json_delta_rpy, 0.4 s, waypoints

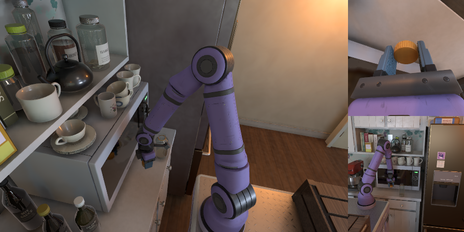R 609 -238 109, 0 -1 -100, -61 79 -1, 43. Camera 424 334 866, 10 -79 -61, -98 -18 8

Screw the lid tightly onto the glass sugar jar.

{"arm": {"position": {"x": -12.9, "y": -43.7, "z": 79.6}, "rotation": {"roll": 0.5, "pitch": 0.2, "yaw": 39.4}, "grip": 0.35}}
